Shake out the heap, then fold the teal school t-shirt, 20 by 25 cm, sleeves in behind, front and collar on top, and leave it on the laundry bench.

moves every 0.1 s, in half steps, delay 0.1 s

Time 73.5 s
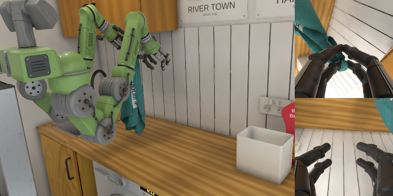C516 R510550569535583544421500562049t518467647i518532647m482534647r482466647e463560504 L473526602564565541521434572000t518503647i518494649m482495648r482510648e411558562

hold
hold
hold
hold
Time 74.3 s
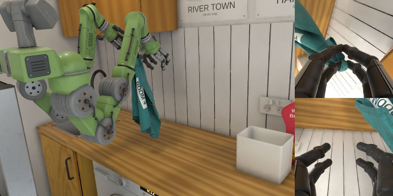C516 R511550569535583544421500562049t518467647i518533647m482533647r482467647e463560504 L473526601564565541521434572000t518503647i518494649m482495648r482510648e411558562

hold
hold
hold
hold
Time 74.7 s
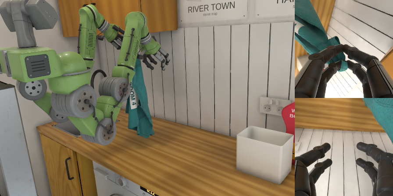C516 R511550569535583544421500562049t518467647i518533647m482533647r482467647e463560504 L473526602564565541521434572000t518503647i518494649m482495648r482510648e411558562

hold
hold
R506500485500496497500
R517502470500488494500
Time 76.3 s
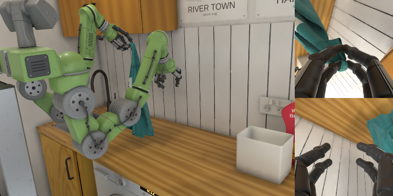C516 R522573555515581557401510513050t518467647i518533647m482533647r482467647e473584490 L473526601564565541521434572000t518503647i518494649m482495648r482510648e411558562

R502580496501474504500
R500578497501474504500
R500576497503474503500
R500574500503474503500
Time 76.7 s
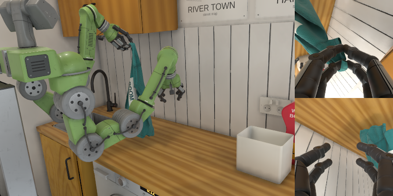C516 R522590554502581559400507494050t518467647i518533647m482533647r482467647e474594487 L473526601564565541521434572000t518503647i518494649m482495648r482510648e411558562

R497576503504476505500
R492576506505476503500
R486576509508474504500
R485574510507476505500
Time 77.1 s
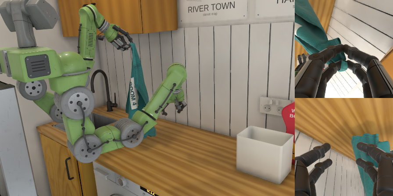C516 R521606556489579561403505476050t518467647i518533647m482533647r482467647e474603485 L473526601564565541521434572000t518503647i518494649m482495648r482510648e411558562

R486568512507478505500
R488560513507482505500
R489550512507484505500
R489542509505488503500
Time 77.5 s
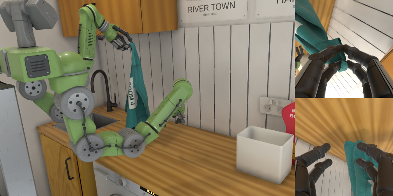C516 R518620558477575562408503462050t518467647i518533647m482533647r482467647e477615486 L473526601564565541521434572000t518503647i518494649m482495648r482510648e411558562

R490534506504490502500
R491520502
R493506498501498502500
hold
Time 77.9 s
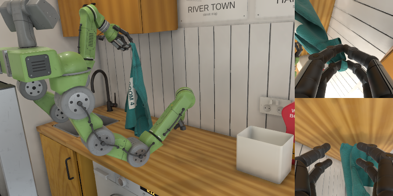C516 R517625560472573562410503456050t518467647i518533647m482533647r482467647e479622487 L473526601564565541521434572000t518503647i518494649m482495648r482510648e411558562

Re510506505
hold
hold
hold
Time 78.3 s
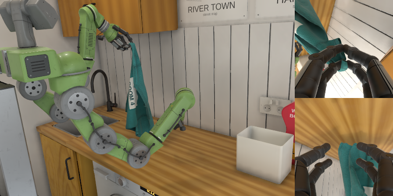C516 R517626559472573562410503456050t518467647i518533647m482533647r482467647e479622487 L473526601564565541521434572000t518503647i518494649m482495648r482510648e411558562

R497498500
hold
hold
hold
hold
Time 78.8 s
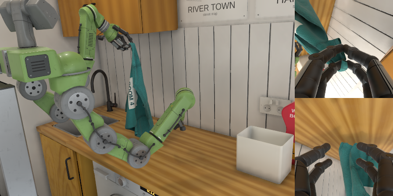C516 R517626560472573562410503456050t518467647i518533647m482533647r482467647e479622487 L473526601564565541521434572000t518503647i518494649m482495648r482510648e411558562

hold
hold
hold
hold
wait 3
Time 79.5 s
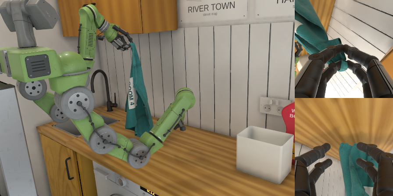C516 R517626560472573562410503456050t518467647i518533647m482533647r482467647e479622487 L473526601564565541521434572000t518503647i518494649m482495648r482510648e411558562

hold
hold
hold
hold
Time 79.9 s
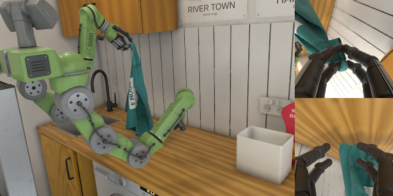C516 R517626560472573562410502456050t518467647i518533647m482533647r482467647e479622487 L473526601564565541521434572000t518503647i518494649m482495648r482510648e411558562

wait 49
R493500504496498495500 L493508501503502500500
R486502509491496492500 L487520503507502499500
R480504517485494489500 L479534510511502501500
R474506522483492486500 L473544515514504501500
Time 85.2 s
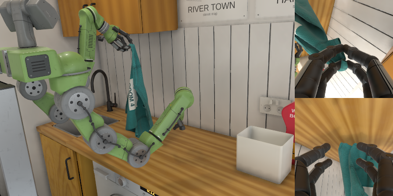C516 R515626561473576559411504454050t518467647i518533647m482533647r482467647e478621490 L472529602564563543522431569000t518503647i518494649m482495648r482510648e411564562

R472508526481490484500 L470548517514506504500
R472508526481490484500 L469546519511506507500
R471508525483492486500 L470544520509506508500
R472510523484492487500 L470540523511506509500
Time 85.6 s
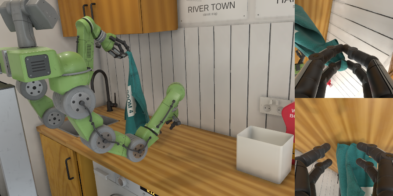C516 R510629566478586547415507448050t518467647i518533647m482533647r482467647e475618496 L466539606564561546527426561000t518503647i518494649m482495648r482510648e407575564

R474510522485492489500 L468538524511508509500
R474510522485492489500 L468536524508508509500
R472510523485492489500 L465536527508508509500
R471512525487490490500 L464536528509508511500
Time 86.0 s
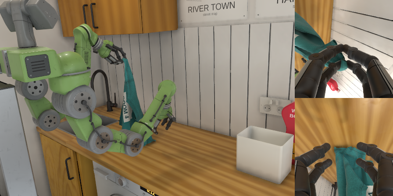C516 R505631571483592536419508442050t518467647i518533647m482533647r482467647e471615501 L460547611563562547535424554000t518503647i518494649m482495648r482510648e402582566

R469516526487490490500 L465534530509508511500
R471518527487490488500 L466530528508506512500
R472520529487490488500 L466530531508506512500
R470524530485490489500 L465528532507508515500
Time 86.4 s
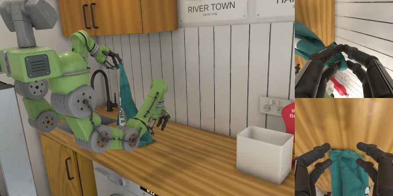C516 R499635576489596525424508435050t518467647i518533647m482533647r482467647e467613507 L453555618560564547544424548000t518503647i518494649m482495648r482510648e397588569

R470526530485490489500 L465526532507508515500
R470526530485490489500 L466524531506508513500
R475522526489492491500 L472520526505506512500
R481516518492494494500 L479514518505504509500
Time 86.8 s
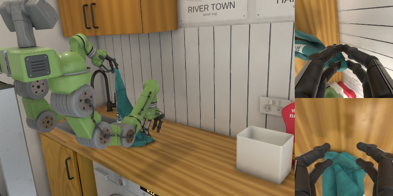C516 R494641583495599514430506429050t518467647i518533647m482533647r482467647e463612513 L446561625557568547554426541000t518503647i518494649m482495648r482510648e393589572

R491508508 L488506508
hold
hold
hold
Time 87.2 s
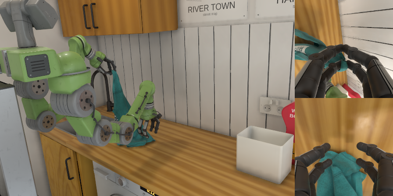C516 R492643585496599511431505428050t518467647i518533647m482533647r482467647e462611514 L443562627555569547556427539000t518503647i518494649m482495648r482510648e393590572

R499498496
hold
hold
hold
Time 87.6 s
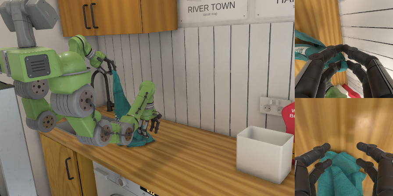C516 R492643585496599511431506428050t518467647i518533647m482533647r482467647e462611514 L444562627555569547556427539000t518503647i518494649m482495648r482510648e393590572

hold
hold
hold
hold
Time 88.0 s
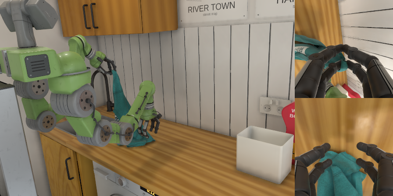C516 R492643585496599511431506428050t518467647i518533647m482533647r482467647e462611514 L444562627555569547556427539000t518503647i518494649m482495648r482510648e393590572

hold
hold
hold
hold
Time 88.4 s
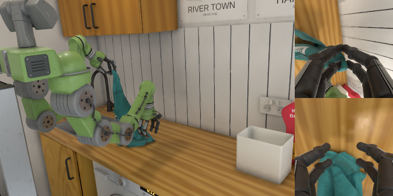C516 R492643585496599511431506428050t518467647i518533647m482533647r482467647e462611514 L444562627555569547556427539000t518503647i518494649m482495648r482510648e393590572

hold
hold
hold
hold
